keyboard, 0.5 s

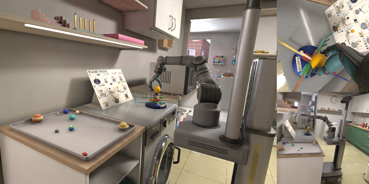R 153 205 1282, 38 92 0, -92 38 2, 47, tips 13 9 104, 19 68 105, 3 69 105. Base. Camera 348, 1 18 98, 100 -5 0

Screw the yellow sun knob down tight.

> d2 w3 e61 x15
